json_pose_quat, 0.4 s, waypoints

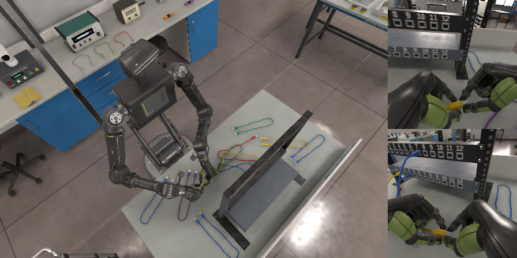R 548 -91 91, -12 62 -77, 98 18 -1, 0, tips 15 35 124, 16 55 126, 6 44 67, -10 42 59, -22 41 54. L 543 -64 86, 18 -62 -76, -96 -26 -1, 6, tips 14 -31 124, 16 -58 125, 7 -45 62, -10 -42 56, -22 -42 51. Base. Camera 808 -284 1322, -40 30 -87, 67 74 -6
{"right": {"position": [0.548, -0.091, 0.091], "rotation": [0.262, -0.602, -0.724, -0.213], "gripper": 0.000, "thumb": [0.015, 0.035, 0.124], "index": [0.016, 0.055, 0.126], "middle": [0.006, 0.044, 0.067], "ring": [-0.010, 0.042, 0.059], "little": [-0.022, 0.041, 0.054]}, "left": {"position": [0.543, -0.064, 0.086], "rotation": [0.207, 0.745, -0.570, 0.278], "gripper": 0.006, "thumb": [0.014, -0.031, 0.124], "index": [0.016, -0.058, 0.125], "middle": [0.007, -0.045, 0.062], "ring": [-0.010, -0.042, 0.056], "little": [-0.022, -0.042, 0.051]}, "base": [0.000, 0.000, 0.000]}

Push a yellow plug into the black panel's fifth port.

{"right": {"thumb": [0.015, 0.039, 0.123], "index": [0.016, 0.050, 0.125], "ring": [-0.010, 0.041, 0.060], "little": [-0.021, 0.040, 0.054]}, "left": {"gripper": 0.016, "thumb": [0.015, -0.025, 0.124], "index": [0.015, -0.068, 0.125], "middle": [0.007, -0.044, 0.071], "ring": [-0.010, -0.040, 0.064], "little": [-0.022, -0.040, 0.057]}}
